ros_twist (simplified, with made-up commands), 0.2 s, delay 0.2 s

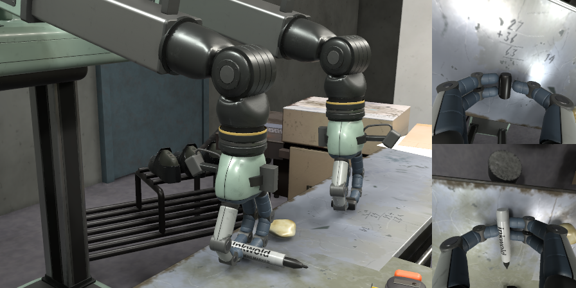R 703 -160 3, 0 0 -100, -15 99 0, 10, tips 0 -14 128, 12 13 130, -12 13 130. L 734 90 3, 8 -1 -100, 24 -97 3, 20, tips 0 21 129, 12 -16 130, -12 -16 130. Camera 1060 -667 327, -60 76 -26, 78 62 0

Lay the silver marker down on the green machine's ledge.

right_twist: {linear: {x: -0.002, y: 0.000, z: -0.001}, angular: {x: 0.00, y: 0.00, z: 0.00}}
right_gripper: {position: 0.000}
right_thumb: {thumb_x: 0.000, thumb_y: 0.000, thumb_z: 0.000}
right_index: {index_x: 0.000, index_y: 0.000, index_z: 0.000}
right_middle: {middle_x: 0.000, middle_y: 0.000, middle_z: 0.000}
left_twist: {linear: {x: 0.000, y: 0.000, z: 0.000}, angular: {x: 0.00, y: 0.00, z: 0.00}}
left_gripper: {position: 0.043}
left_thumb: {thumb_x: 0.000, thumb_y: -0.008, thumb_z: -0.001}
left_index: {index_x: 0.000, index_y: 0.008, index_z: 0.001}
left_middle: {middle_x: 0.000, middle_y: 0.006, middle_z: -0.001}
